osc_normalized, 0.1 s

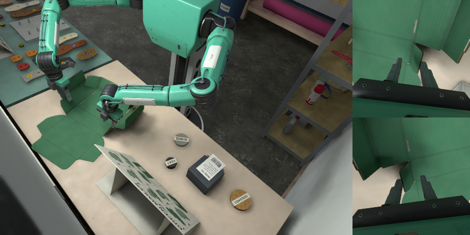R 622 -266 86, -2 18 -98, -6 98 18, 40. L 608 11 86, 1 -18 -98, -7 98 -18, 40. Base. Camera 1065 580 987, -58 -29 -76, -55 83 11

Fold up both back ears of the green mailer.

[0.001, 0.021, 0.008, 0.019, -0.001, -0.005, 0.28, 0.001, -0.022, 0.006, -0.021, -0.001, -0.005, 0.28, 0.000, 0.000, 0.000]
